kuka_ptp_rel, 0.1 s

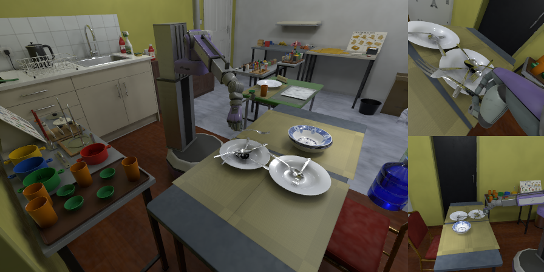R joints 42 73 130 -21 -42 58, 557 -483 61, 21 8 -97, 12 -99 -5, 0, tips 18 37 104, 20 56 103, 7 34 79, -8 29 71, -18 31 64. Torso joints 693. Base. Camera 815 -1380 609, -40 75 -53, 89 46 -3

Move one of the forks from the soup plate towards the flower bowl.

PTP_REL {A1 -2.73, A2 -0.31, A3 -4.0, A4 -2.77, A5 -2.12, A6 5.84}
